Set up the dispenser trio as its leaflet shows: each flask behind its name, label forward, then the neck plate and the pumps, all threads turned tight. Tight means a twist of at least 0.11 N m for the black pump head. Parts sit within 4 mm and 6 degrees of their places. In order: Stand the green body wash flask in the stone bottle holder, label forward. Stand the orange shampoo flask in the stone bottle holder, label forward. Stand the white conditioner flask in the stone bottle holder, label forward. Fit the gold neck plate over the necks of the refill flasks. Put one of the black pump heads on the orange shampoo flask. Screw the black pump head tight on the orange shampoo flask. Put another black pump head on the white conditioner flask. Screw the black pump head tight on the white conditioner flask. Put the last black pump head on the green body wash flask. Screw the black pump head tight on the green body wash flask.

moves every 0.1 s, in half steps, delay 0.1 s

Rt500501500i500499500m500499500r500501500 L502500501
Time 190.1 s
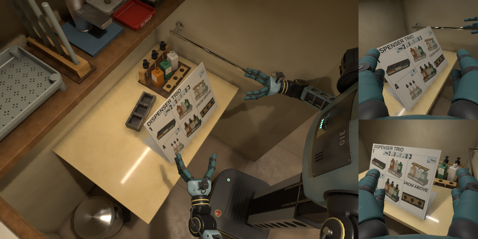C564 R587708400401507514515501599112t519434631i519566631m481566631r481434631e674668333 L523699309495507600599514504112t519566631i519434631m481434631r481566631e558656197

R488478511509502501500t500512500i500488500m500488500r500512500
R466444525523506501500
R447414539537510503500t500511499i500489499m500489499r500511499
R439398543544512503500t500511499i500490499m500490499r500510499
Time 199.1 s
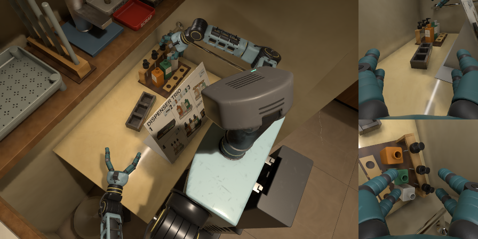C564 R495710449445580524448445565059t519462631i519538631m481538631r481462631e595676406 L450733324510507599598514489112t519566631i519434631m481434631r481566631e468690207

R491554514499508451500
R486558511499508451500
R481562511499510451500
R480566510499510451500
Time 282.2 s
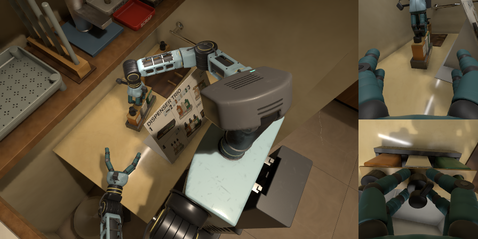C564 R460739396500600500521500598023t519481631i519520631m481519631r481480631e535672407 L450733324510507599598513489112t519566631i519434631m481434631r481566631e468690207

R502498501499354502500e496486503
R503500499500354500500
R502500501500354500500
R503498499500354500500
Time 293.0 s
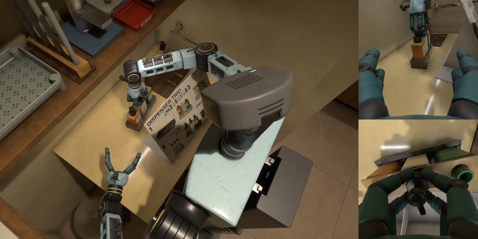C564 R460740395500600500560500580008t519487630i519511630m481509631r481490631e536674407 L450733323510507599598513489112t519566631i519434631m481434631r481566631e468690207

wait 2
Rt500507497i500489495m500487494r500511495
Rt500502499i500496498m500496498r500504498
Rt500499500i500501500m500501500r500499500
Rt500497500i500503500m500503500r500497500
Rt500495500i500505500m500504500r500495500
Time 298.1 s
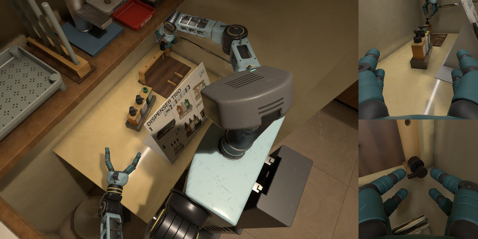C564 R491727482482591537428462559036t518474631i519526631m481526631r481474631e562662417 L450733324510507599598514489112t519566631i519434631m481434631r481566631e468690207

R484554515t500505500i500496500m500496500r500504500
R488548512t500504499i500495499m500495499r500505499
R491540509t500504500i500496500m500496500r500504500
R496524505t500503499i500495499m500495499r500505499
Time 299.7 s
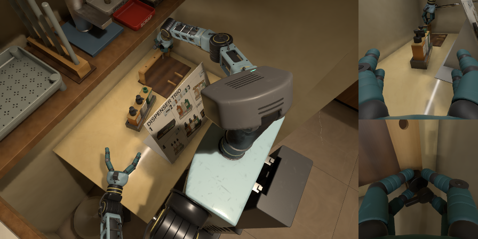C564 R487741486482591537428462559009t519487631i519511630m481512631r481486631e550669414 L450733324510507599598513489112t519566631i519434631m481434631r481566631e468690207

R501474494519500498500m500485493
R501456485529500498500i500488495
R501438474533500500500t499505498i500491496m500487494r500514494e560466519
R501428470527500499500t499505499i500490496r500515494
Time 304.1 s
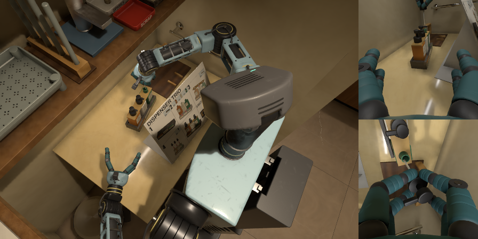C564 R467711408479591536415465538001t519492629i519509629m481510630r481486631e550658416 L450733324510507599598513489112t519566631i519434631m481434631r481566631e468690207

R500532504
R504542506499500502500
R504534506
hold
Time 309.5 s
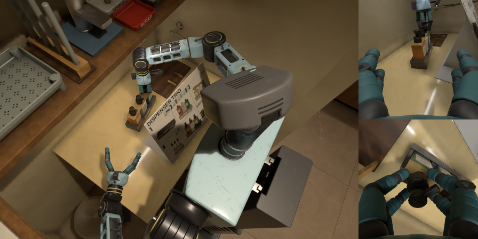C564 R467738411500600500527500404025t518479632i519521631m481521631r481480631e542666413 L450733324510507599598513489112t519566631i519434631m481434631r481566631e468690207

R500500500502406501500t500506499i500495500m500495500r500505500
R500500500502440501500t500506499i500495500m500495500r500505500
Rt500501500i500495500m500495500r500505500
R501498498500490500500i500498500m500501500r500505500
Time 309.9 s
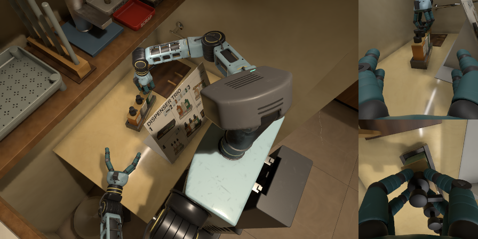C564 R467738411500600500575500434013t519486631i519515631m481515631r481485631e542665412 L450733324510507599598513489112t519566631i519434631m481434631r481566631e468690207

Rt500504499i500495498m500495498r500506498
Rt500508497i500489495m500488495r500511495
R503500499t500511495i500484493m500483493r500516492
hold
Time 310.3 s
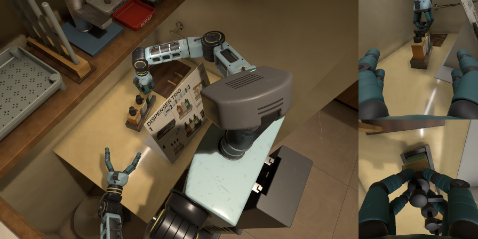C564 R467738411500600500578500437010t519488631i519514631m481514631r481487631e542665412 L450733324510507599598513489112t519566631i519434631m481434631r481566631e468690207

hold
R504498500
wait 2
R503498499
hold
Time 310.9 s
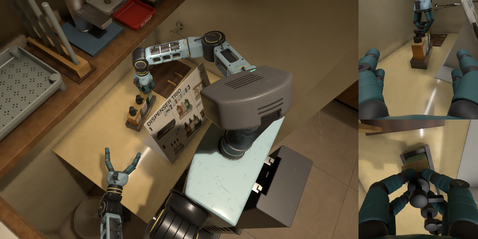C564 R467738411500600500578500437007t519489630i519513631m481513631r481488631e542665413 L450733324510507599598513489112t519566631i519434631m481434631r481566631e468690207

hold
R503498499500544500500
R503500499500586500500e498500499
R504500497500622500500
R504500497500634500500
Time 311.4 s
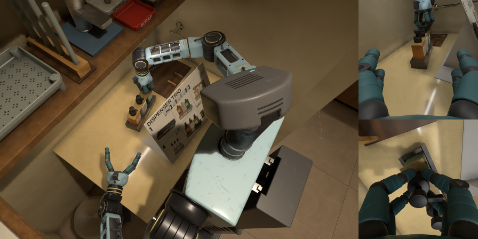C564 R467739411500600500558500419006t519489630i519512630m481513631r481488631e542666413 L450733324510507599598513489112t519566631i519434631m481434631r481566631e468690207

R504500497500638500500
R501500498500640500500e495502497
R501500498500640500500
R501498498500638500500
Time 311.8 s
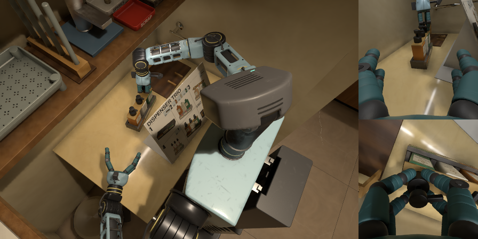C564 R467739411500600500484500401006t519489630i519512630m481513631r481488631e543666412 L450733324510507599598513489112t519566631i519434631m481434631r481566631e468690207

R502498496500638500500
R502500496500638500500
R502500496500640500500
R503500499499640502500e496506498
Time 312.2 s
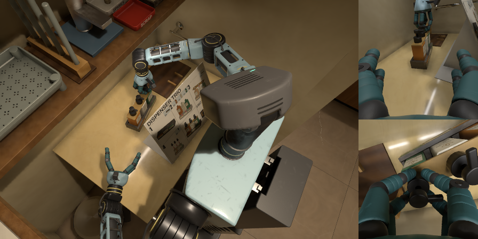C564 R467739411500600500419500441006t519489630i519512630m481513631r481488631e543667412 L450733324510507599598513489112t519566631i519434631m481434631r481566631e468690207

R501500498499638502500
R501500498499638502500
R501500498500638500500
R501500498498640499500
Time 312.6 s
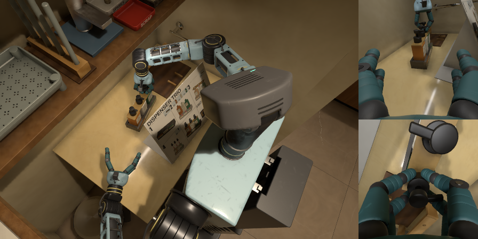C564 R467739411500600500401500515006t519489630i519512630m481513631r481488630e543668412 L450733324510507599598513489112t519566631i519434631m481434631r481566631e468690207

R501500498498640499500e497506496
R501500498499640502500
R500500500499638502500
R500500500499638502500
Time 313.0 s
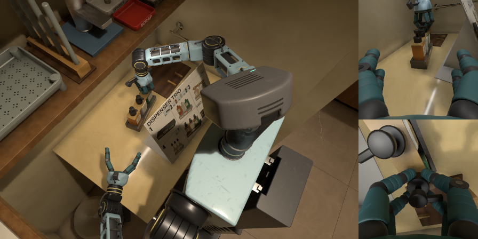C564 R467739411500600500441500581006t519489630i519512630m481513631r481488630e543670411 L450733324510507599598513489112t519566631i519434631m481434631r481566631e468690207

R500500500500638500500
R501500498500638500500e499506497
R503500499500638500500
R502500501500640500500
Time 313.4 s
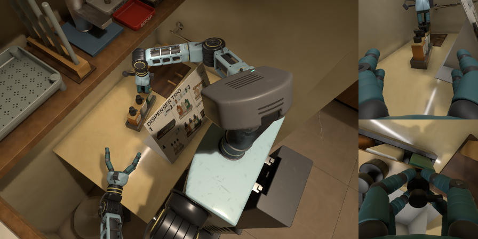C564 R467739411500600500515500599006t519489630i519512630m481513631r481488630e543672411 L450733324510507599598513489112t519566631i519434631m481434631r481566631e468690207

R502500501500640500500
R502500501500634500500
R503500499502606501500t499503498i500492496m500491496r500508496e501504498
R503498499502572501500t499494500i500503499m500502499r500497499
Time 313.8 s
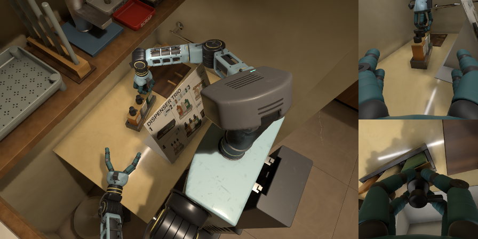C564 R467739411500600500580500560006t519489630i519512630m481513631r481488630e543673410 L450733324510507599598513489112t519566631i519434631m481434631r481566631e468690207

R503496499502534501500t499489501i500510500m500509500r500490500
R503494499500500500500t499492502i500509502m500507501r500492501
R503494499500452500500t500494501i500508501m500506501r500493501
R504496502500408500500t500499501i500503501m500502501r500498501
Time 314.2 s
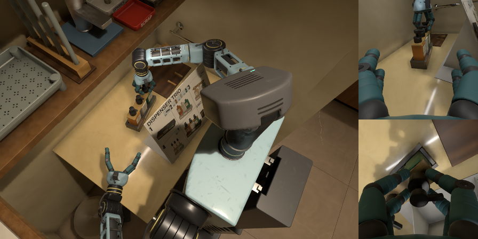C564 R467739411500600500590500544024t518480631i519520631m481520631r481480631e543673411 L450733324510507599598513489112t519566631i519434631m481434631r481566631e468690207

R504498502500376500500i500501500
R504500502500362500500t500501500i500499500
R503500499500358500500e496488503
R503500499500358500500
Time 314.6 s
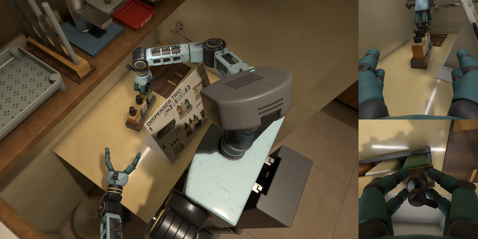C564 R467739412500600500543500590026t518479631i519521631m481521631r481479631e543672411 L450733324510507599598513489112t519566631i519434631m481434631r481566631e468690207

R503498499500358500500
R503498499500358500500
R503498499500358500500e496488503
R503500499500356500500
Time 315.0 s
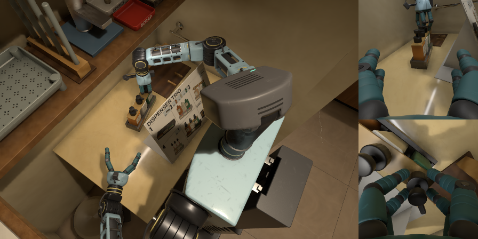C564 R467739412500600500465500594025t518480631i519521631m481521632r481479631e543671411 L450733324510507599598513489112t519566631i519434631m481434631r481566631e468690207

R502498501500356500500
R502498501500358500500
R503498499500358500500
R503500499500358500500e493490501
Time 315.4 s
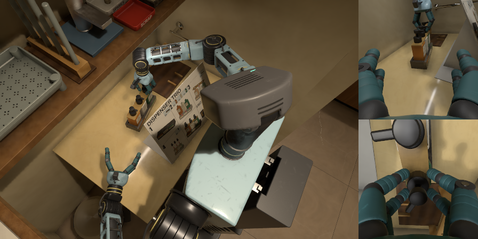C564 R467739412499600500408499539025t518480631i519521631m481521632r481479631e543669412 L450733324510507599598513489112t519566631i519434631m481434631r481566631e468690207

R501500498500358500500
R501498498501358498500
R501498498501358498500
R503498499500358500500
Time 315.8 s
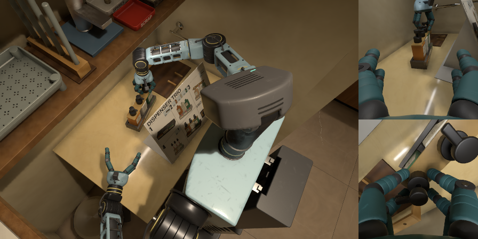C564 R467739412500600500408500461025t518480631i519521631m481521632r481479631e543668412 L450733324510507599598513489112t519566631i519434631m481434631r481566631e468690207

R503498499500358500500
R503498499500358500500e497492501
R503498499502356501500
R502498501502356501500
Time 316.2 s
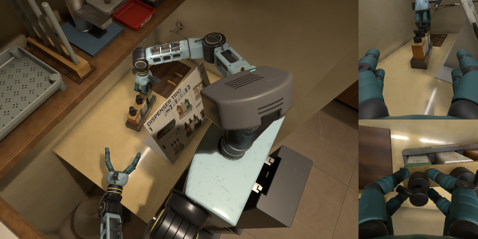C564 R468739411500600500464500407025t518480631i519521631m481521632r481479631e543667412 L450733324510507599598513489112t519566631i519434631m481434631r481566631e468690207

R503500499500358500500
R501500498500362500500t500506500i500495500m500494500r500506500e494492499
R499500497500380500500
R499498497500404500500t500506500i500495500m500494500r500506500
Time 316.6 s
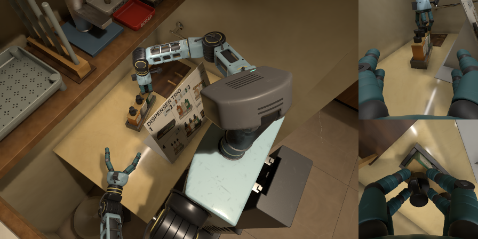C564 R467739412500600500542500409020t518483631i519519631m481519632r481482632e543666412 L450733324510507599598513489112t519566631i519434631m481434631r481566631e468690207

R499498497502438501500t500506500i500495500m500494500r500506500
Rt500501500i500495500m500494500r500506500
Rt500502499i500496499m500496498r500504498
R503498499500498500500t500506497i500490496m500491496r500510496
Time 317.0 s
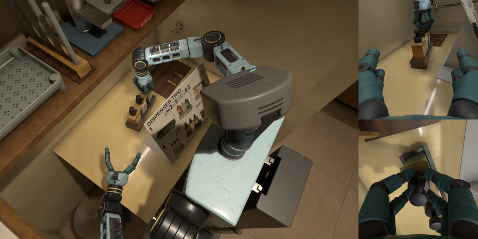C564 R467739411500600500571500429012t519487632i519515632m481514632r481486632e542665412 L450733324510507599598513489112t519566631i519434631m481434631r481566631e468690207

Rt500510495i500485493m500485493r500515492
Rt500511495i500484492m500484492r500517492
Rm500485493
Ri500485494
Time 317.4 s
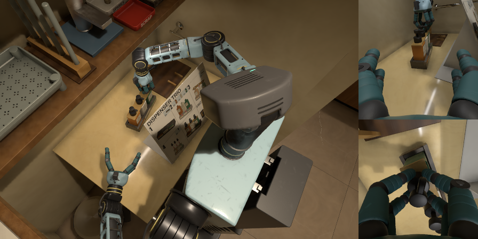C564 R467739411500600500571500429007t519489630i519513630m481511630r481488630e542665412 L450733324510507599598513489112t519566631i519434631m481434631r481566631e468690207

Rt499509497i500486494m500486494
R503500499500528500500
R503500499500574500500
R502500496500614500500
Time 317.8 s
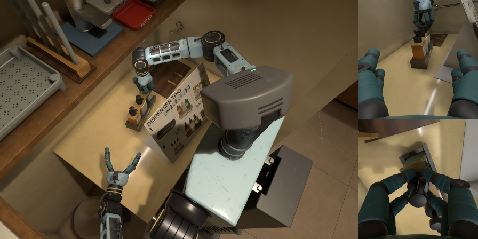C564 R467739411500600500566500425007t519489630i519513630m481511630r481489630e542665412 L450733324510507599598513489112t519566631i519434631m481434631r481566631e468690207

R502500496500638500500e496504498
R502500496500644500500
R501500498500648500500
R501498498499648502500
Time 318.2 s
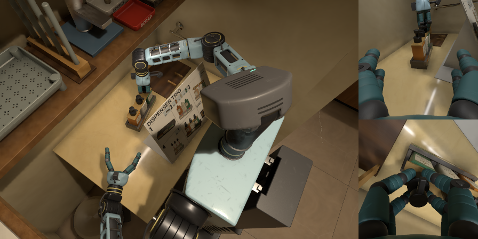C564 R467739411500600500497500400007t519489630i519513630m481511630r481489630e542666412 L450733324510507599598513489112t519566631i519434631m481434631r481566631e468690207

R501498498499648502500e498502499
R501498498500646500500
R501498498500646500500
R501498498500648500500
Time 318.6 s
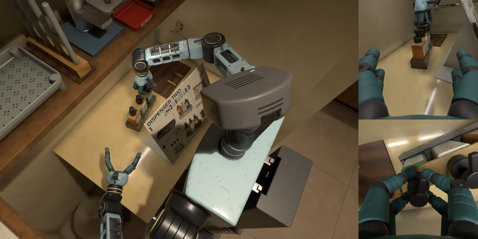C564 R467739411500600500424500435007t519489630i519513630m481511630r481489630e542667412 L450733324510507599598513489112t519566631i519434631m481434631r481566631e468690207

R501500498499648502500
R501500498499648502500
R500500500499646502500e499506497
R500500500500648500500i501485494m501486494r501514494
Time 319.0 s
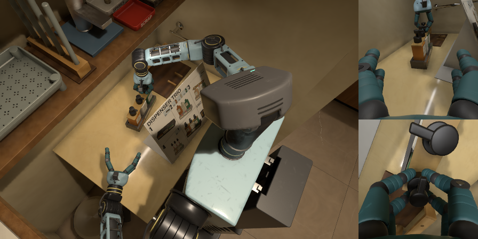C564 R467739411500600500401500513007t519489630i519513630m481511630r481489630e542669412 L450733324510507599598513489112t519566631i519434631m481434631r481566631e468690207

R500500500500648500500
R500500500500648500500
R502500501499646502500
R502500501499646502500e503506499
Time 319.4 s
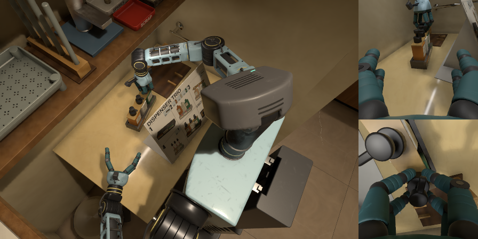C564 R467739411501600500443500582007t519489630i519513630m481511630r481489630e542670411 L450733324510507599598513489112t519566631i519434631m481434631r481566631e468690207

R502500501499648502500
R503500499500648500500
R503500499500648500500
R503500499500648500500
